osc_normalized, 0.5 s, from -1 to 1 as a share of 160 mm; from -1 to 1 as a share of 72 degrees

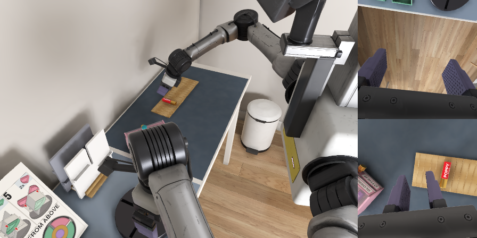R 557 -371 140, 47 -1 -88, -3 -100 0, 29. L 401 299 364, 2 0 -100, -32 -95 -1, 94. Base. Camera 322 538 834, 13 -72 -68, -99 -16 -1

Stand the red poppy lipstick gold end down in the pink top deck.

[0.007, -0.297, -0.322, 0.033, 0.246, -0.147, 0.38, 0.000, 0.000, 0.000, 0.000, 0.000, 0.000, -1.00, 0.000, 0.000, 0.000]
